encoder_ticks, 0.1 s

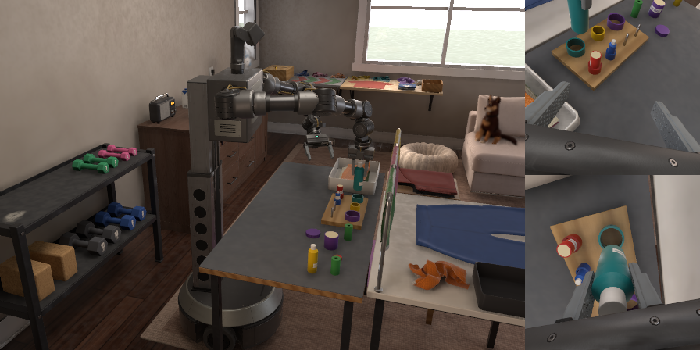R joints 94 -5 -116 54 -71 19 70, 617 -41 168, 0 0 -100, 99 -14 0, 43. L joints 69 53 -99 130 -22 -23 75, 434 113 179, 32 -71 -63, -91 -41 0, 107. Torso joints 788. Base. Camera 524 -2008 906, -16 92 -36, 98 18 1
3120,1988,729,2666,1244,2260,2844,43,2838,2651,925,3527,1796,1788,2898,107,788,0,0,2048

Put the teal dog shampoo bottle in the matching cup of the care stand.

3100,1942,708,2594,1252,2278,2827,37,2838,2652,925,3527,1796,1789,2897,107,788,0,0,2048
